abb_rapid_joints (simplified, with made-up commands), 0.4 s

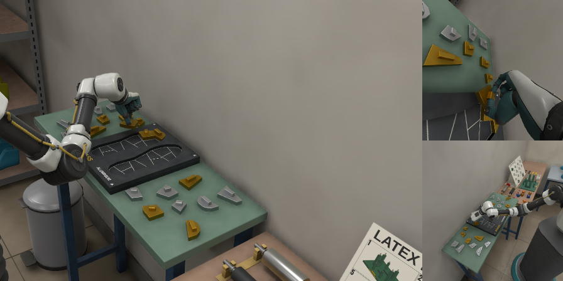R joints 19 29 94 15 -70 -10, 540 -455 70, 8 -34 -94, 99 9 6, 7, tips 19 31 107, 20 60 109, 6 45 63, -10 43 56, -22 42 50. Torso joints 458. Base. Camera -869 -707 829, 87 -2 -50, 2 -100 7
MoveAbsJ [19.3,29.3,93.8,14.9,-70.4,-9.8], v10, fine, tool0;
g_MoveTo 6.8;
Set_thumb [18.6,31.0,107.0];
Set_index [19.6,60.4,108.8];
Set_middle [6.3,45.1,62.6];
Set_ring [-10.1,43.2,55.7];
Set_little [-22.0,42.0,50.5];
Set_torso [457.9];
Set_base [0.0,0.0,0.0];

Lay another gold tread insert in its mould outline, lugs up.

MoveAbsJ [14.2,48.8,91.0,57.1,-61.5,-40.1], v500, fine, tool0;
g_MoveTo 0.0;
Set_thumb [19.1,40.9,101.1];
Set_index [20.4,49.2,102.7];
Set_middle [6.3,44.4,63.1];
Set_ring [-10.3,42.7,55.9];
Set_little [-21.5,41.6,50.7];
Set_base [-0.1,0.0,0.0];
